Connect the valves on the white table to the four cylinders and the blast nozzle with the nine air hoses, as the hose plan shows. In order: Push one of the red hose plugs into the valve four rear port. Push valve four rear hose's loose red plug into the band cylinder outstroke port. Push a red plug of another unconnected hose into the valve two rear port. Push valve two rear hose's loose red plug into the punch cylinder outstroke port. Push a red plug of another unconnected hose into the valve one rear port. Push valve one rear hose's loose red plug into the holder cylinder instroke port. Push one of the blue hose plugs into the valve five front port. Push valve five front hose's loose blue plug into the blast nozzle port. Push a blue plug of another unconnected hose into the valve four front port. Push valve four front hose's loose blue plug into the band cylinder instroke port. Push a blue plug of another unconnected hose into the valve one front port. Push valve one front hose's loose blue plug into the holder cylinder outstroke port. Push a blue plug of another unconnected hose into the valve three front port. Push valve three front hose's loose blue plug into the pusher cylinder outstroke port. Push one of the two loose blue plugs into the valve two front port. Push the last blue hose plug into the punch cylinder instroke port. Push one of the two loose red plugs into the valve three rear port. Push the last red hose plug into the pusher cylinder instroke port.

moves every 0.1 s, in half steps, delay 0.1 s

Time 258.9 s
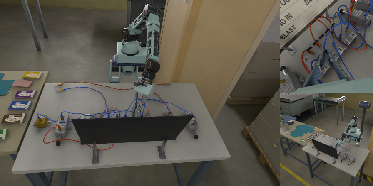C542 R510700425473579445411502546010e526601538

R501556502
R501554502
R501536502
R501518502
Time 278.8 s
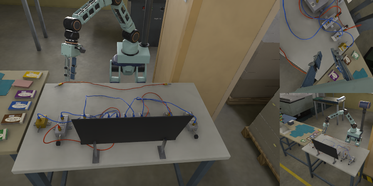C542 R414669459489592462476461411040e465587560

R462500557502478529500
R462500557502478529500
R465500558504478528500
R465500558504478528500
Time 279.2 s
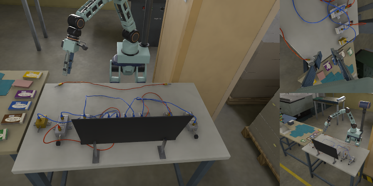C542 R406669472476589461500460409040e470582570

R464500556502478529500
R464500556502478529500
R466504555504478528518
R467512551504478528500
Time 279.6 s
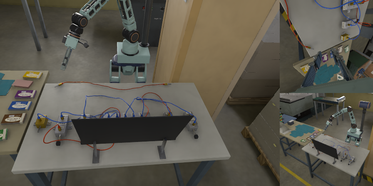C542 R399669484465583457524464410040e475578578

R471524544502478529500
R476540534502478529500
R481554528504478528500
R482562526504478530500
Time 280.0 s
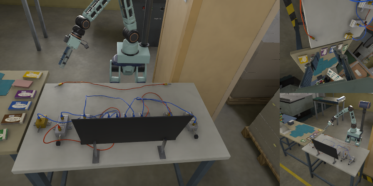C542 R393674494455575452546473415058e476577583

R482562524502478529500
R486560523502478529500e472512481
R487560520502478529500e476516461
R494558510501478525500e474520451
